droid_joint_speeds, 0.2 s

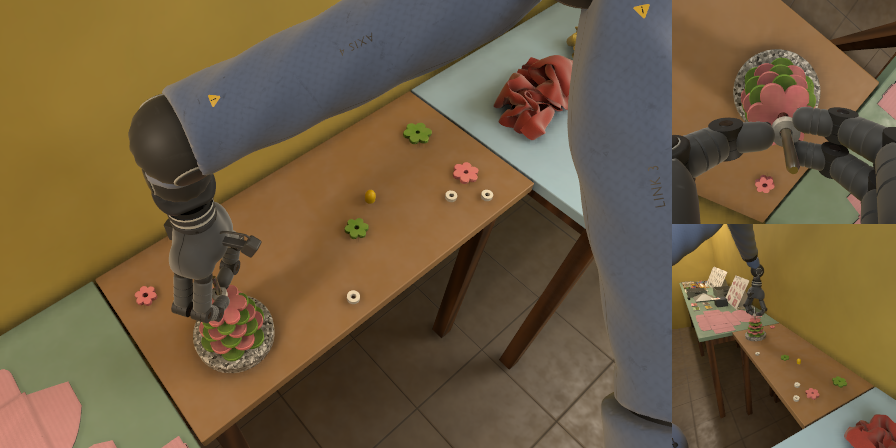R joints -18 128 7 113 -60 31 50, 610 -558 154, -3 9 -100, 19 98 8, 12, tips 0 -19 158, 15 16 160, -15 15 160. Torso joints 545. Base. Camera 378 -192 893, 8 -57 -82, -99 -13 0

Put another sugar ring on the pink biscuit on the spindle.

[-0.11, -0.05, 0.00, 0.03, 0.08, -0.13, 0.04, 1.00, 0.000, 0.000, 0.000, 0.000, 0.000, 0.000, 0.000, 0.000, 0.000, 0.000, 0.000, 0.000, 0.00]
